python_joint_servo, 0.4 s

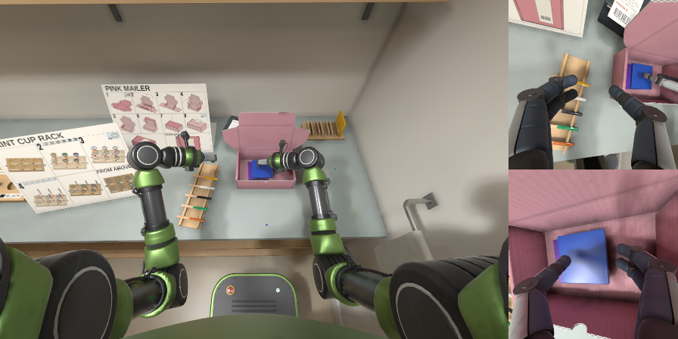R joints -4 6 98 54 -76 88, 588 -65 49, 41 25 -88, 0 -96 -27, 66, tips 0 -42 146, 12 41 147, -12 41 147. L joints 12 2 123 56 -98 94, 533 182 166, 47 -18 -86, 1 -98 21, 45, tips 0 32 145, 12 -31 146, -12 -30 146. Torso joints 629. Base. Head 0 58. Camera 102 0 800, 53 0 -85, 0 -100 0
right.servo_j([-0.077, 0.102, 1.711, 0.938, -1.328, 1.541])
right.gripper.move(0.066)
right.move_thumb(0.000, -0.042, 0.146)
right.move_index(0.012, 0.041, 0.147)
right.move_middle(-0.012, 0.041, 0.147)
left.servo_j([0.203, 0.034, 2.155, 0.986, -1.708, 1.644])
left.gripper.move(0.045)
left.move_thumb(0.000, 0.032, 0.145)
left.move_index(0.012, -0.031, 0.146)
left.move_middle(-0.012, -0.030, 0.146)
torso.move(0.629)
base.move(0.000, 0.000, 0.000)
head.move(-0.001, 1.011)

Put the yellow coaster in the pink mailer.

right.servo_j([-0.059, 0.094, 1.756, 0.910, -1.361, 1.550])
right.move_index(0.012, 0.041, 0.146)
right.move_middle(-0.012, 0.040, 0.146)
left.move_middle(-0.012, -0.031, 0.146)
